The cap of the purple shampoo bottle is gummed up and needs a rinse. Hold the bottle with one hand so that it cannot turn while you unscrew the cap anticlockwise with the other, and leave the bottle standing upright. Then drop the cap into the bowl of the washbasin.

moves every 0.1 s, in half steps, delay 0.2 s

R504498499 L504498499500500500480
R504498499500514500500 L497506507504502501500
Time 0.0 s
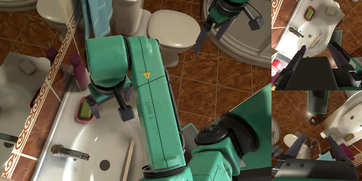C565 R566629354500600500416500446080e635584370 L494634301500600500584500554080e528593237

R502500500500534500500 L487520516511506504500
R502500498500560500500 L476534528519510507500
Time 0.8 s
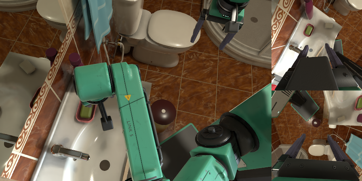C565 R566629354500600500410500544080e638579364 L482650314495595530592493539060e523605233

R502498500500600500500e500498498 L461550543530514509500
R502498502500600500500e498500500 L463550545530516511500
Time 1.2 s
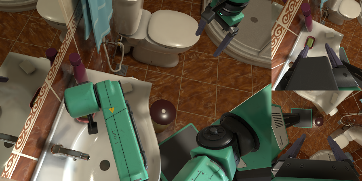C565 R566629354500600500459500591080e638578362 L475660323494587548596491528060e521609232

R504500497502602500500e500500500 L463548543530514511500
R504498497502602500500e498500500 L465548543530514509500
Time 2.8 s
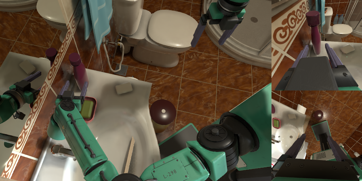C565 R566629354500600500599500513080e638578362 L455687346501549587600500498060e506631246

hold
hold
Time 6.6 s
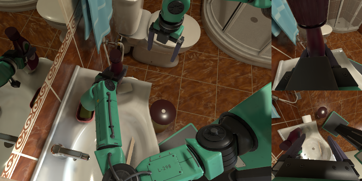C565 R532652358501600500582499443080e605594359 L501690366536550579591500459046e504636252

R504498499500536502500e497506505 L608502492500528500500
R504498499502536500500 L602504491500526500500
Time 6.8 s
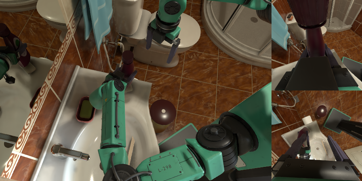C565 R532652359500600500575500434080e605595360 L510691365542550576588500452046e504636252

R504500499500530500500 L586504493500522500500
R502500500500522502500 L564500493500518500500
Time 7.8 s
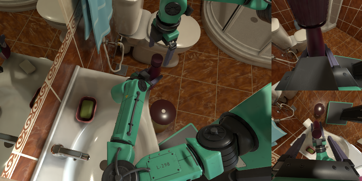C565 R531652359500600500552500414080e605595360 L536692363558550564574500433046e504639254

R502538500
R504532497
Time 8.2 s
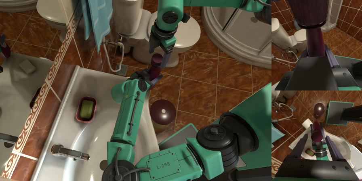C565 R531660359500600500552500414064e604597361 L536692364558550564574500433046e504639254

hold
hold
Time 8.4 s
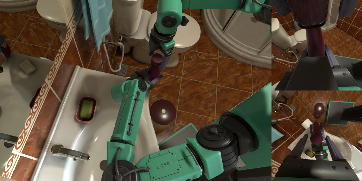C565 R531664358500600500552500414064e604598362 L536692363558550564574500433046e504639254

R504498499500500500460
R504498499500500500460
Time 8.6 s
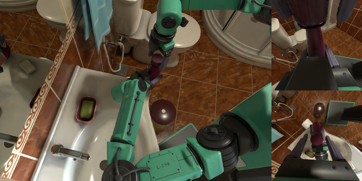C565 R531664359500600500552500414064e604598362 L536692363558550564574500433046e504639254

R504498497500500500460
R504498499500500500460
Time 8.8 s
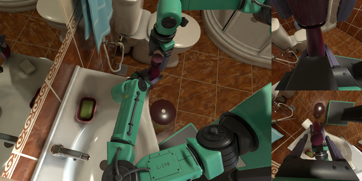C565 R531664359500600500552500414041e604598362 L536692363558550564574500433047e504639254

hold
hold
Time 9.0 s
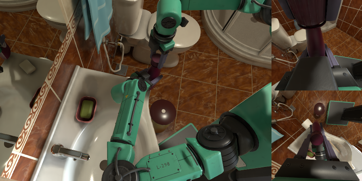C565 R531664359500600500552500414040e604598362 L536692363558550564574500433046e504639254

R504498497500496500500
R504498497500478500500
R504498497500454500500 L504498497500502500500
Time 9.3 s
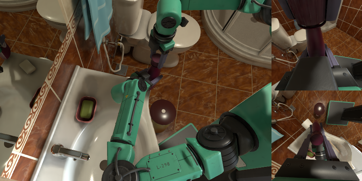C565 R531664359500600500552500415040e604598362 L536692364558550564574499433046e504639254

R504498499500424500500
R504498499498402500500
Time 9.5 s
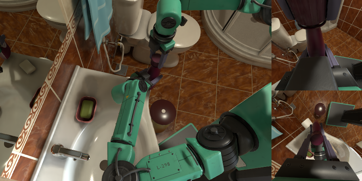C565 R531664358500600500565500424040e604599362 L536692363557550565575500434046e504639254

R504496499498394500500
R504496499500394502500
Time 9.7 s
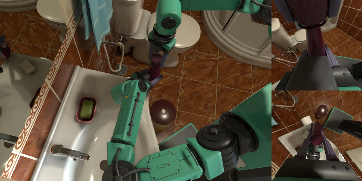C565 R531664358501600500588500453040e604600364 L536692363558550564574499433046e504639254

R504496499500394502500
R504496499500394500500
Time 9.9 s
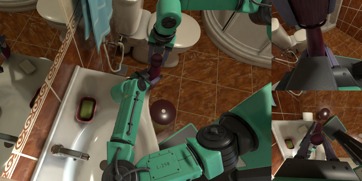C565 R531664359500600500600500491040e604601365 L536692364558550564574499433046e504639254

R502498500498396500500
R502498500498396500500
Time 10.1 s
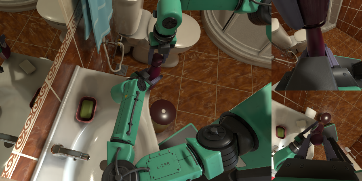C565 R531664358500600500595500532040e604603365 L536692363558550564574499433046e504639254

R502496500500394502500
R504496499500394502500e498504502
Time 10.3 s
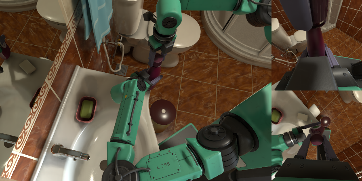C565 R531664359501600500581500558040e603603366 L536692363559550564574499433046e504639254

R504496497500396500500
R504496497500396500500
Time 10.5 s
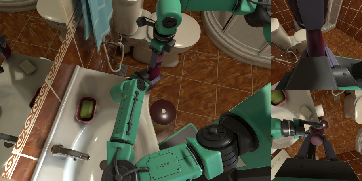C565 R531664359500600500551500586040e603604367 L536692363559550564574499433046e504639254

R502498498498394500500
R502498500498394500500 L502498500
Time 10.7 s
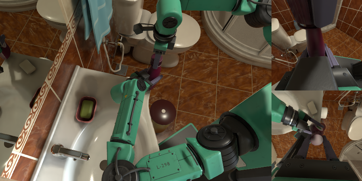C565 R532664359501600501514499599040e603605367 L536692363559550564574499433046e504639254

R502496500498394502500
R504496497500394502500
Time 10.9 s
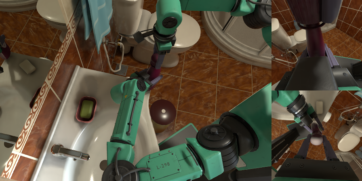C565 R531664359501600500464500593040e603607367 L536692363559550564574499433046e504639254

R504496497500394500500
R504496497500396500500
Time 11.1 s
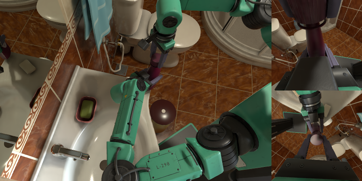C565 R531663359500600500430500571040e603607368 L536692364558550564574499433046e504639254

R504498497498396500500
R504498497498394500500e498502498
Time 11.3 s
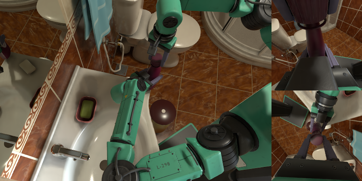C565 R531663359500600500412500547040e603608368 L536692363559550564574499433046e504639254

R504496497500394500500
R504496497500394500500
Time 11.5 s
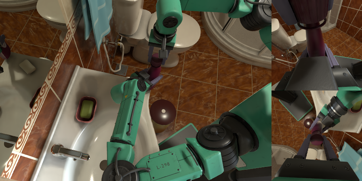C565 R531663359500600500400500509040e603609369 L536692363558550564574500433046e504639254

R504496497498394500500
R504496497498398500500
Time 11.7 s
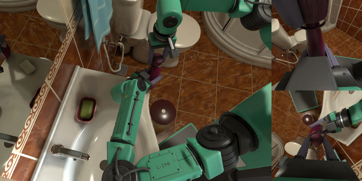C565 R531663359500600500409501459040e603609368 L536692363558550564574500433046e504639254

R504498499500412500500
R504498499500430502500
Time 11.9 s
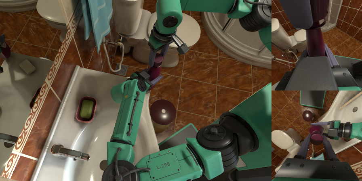C565 R531663358500600500431500427040e603610369 L536692363558550564574500433046e504639254

R504494499500460500500
R504490499500486500500
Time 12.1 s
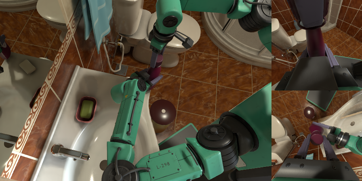C565 R531663359500600500454500411040e603610369 L536692363558550564574500433046e504639254

R504492497
hold
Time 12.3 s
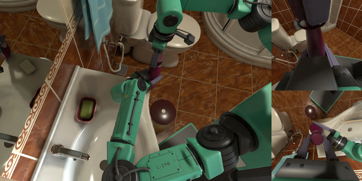C565 R531662359500600500460500409040e602610369 L536692363558550564574499433046e504639254

hold
hold
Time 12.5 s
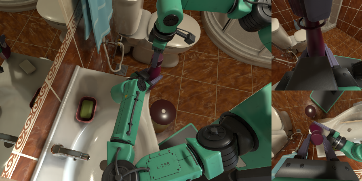C565 R531662358500600500460500409040e603610369 L536692363558550564574499433046e504639254

hold
R504498499
R506496499
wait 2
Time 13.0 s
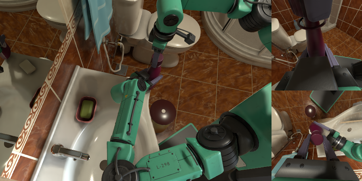C565 R531662358500600500460500409040e603610369 L536692363558550564574499433046e504639254

hold
R504482499
R504466499
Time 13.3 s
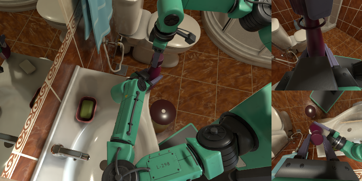C565 R532662358500600500460500409040e603610369 L536692363558550564574499433046e504639254

R504458497
R503458495500502500500 L500496498
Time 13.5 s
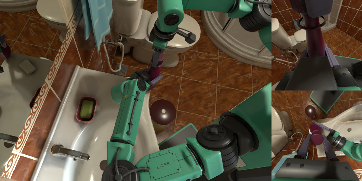C565 R532659359500600500459500409040e603609368 L536692364558550564574499433046e504639254

R498474488496508499500 L478496502500494500500
R493490481492514499500 L450494504500486500500
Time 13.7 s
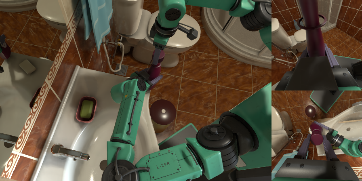C565 R532656359500600500459500409040e603608368 L536692364558550564574499433046e504639254

R487498472488520500500 L426492505500480500500
R484496466484526499500 L410492505500476502500
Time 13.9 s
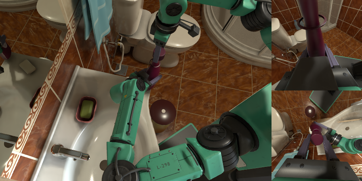C565 R531652357501600497456498410040e601607365 L532692364556550566576499435046e504638253

R485496462482528499500 L402492507502474502500
R485496462482530499500 L399490505502472502500
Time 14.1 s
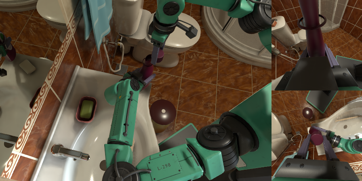C565 R529652355500600494450495413040e600608364 L526692364552550569580499440046e504638253

R483498462482530499500 L399490505500472500500
R483502460482530499500 L400490507500474500500
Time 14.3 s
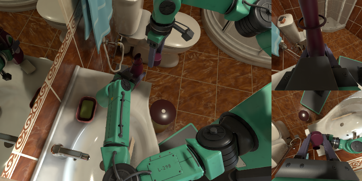C565 R527652350500599487441489420040e598609362 L514691365545550574585500448046e504637252

R483508460482528499500 L400492507500474502500e494500513
R483514462482528499500 L397490505500472502500
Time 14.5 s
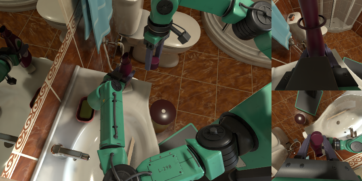C565 R525652346499598480432485428040e596611361 L503690366537550578591500457046e504637252

R483520462482530499500 L399490505500472502500
R483522462482530501500 L401494503500472500500
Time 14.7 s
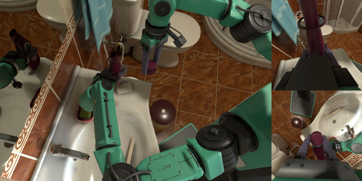C565 R522653342497596473424480438040e595613360 L491690367529550582594500466046e504637253

R481522463482530501500 L401496503500472500500
R482522465482530499500 L407504504500474502500
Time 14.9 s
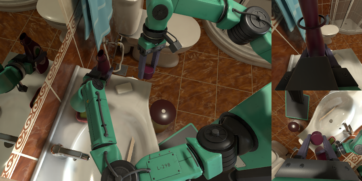C565 R520655338495594467417477448040e594615360 L479689367520550584597500476046e503637255

R482522465482528499500 L427520502500480502500
R481522463482528499500 L452532502500486502500
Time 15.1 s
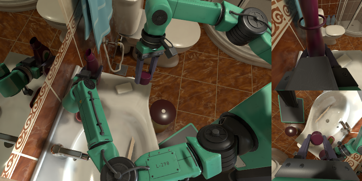C565 R517658334490592462412474460040e594618362 L468689368512550586599499487046e503639257

R481520463482530499500 L476532500
R484520464482530499500 L494528499498496500500
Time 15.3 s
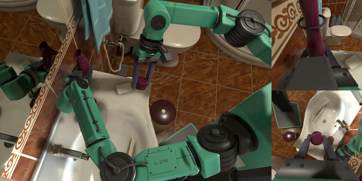C565 R515661330487589457408472472040e594621363 L459692368505549587600500494046e502641261

R484520464482528501500 L504522497
R484520466484526501500 L506516499
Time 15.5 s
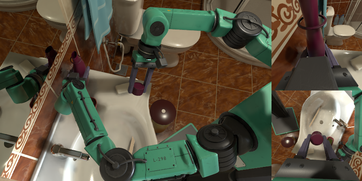C565 R512663326482586452405472485040e594623363 L455696368502549587600500497046e502643263

R485516472486524500500 L504508499
R488512478488518500500
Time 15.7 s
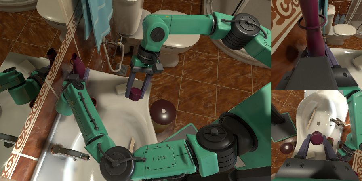C565 R510666322477583449404471497040e595626365 L455699368501550587600500498046e502644264

R496506489494510501500 L504500497
R501502496
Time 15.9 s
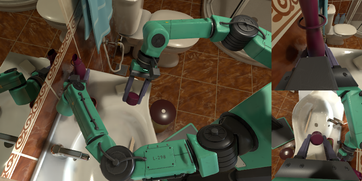C565 R508668319472580446404472508040e595629365 L455700369501550587600500498046e502645265

R502500500500500500500
hold
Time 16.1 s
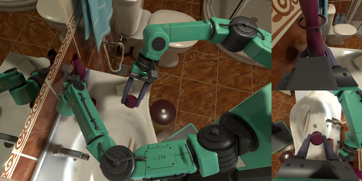C565 R507669317470578446405472513040e596630366 L455700369501550587600500498046e502645265

hold
L502496498
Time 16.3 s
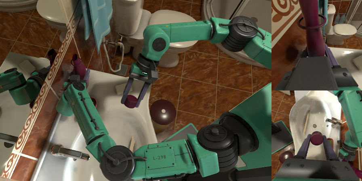C565 R507669317470578445405472513040e596630366 L455700369501550587600500498046e502645265

hold
hold
L504496499
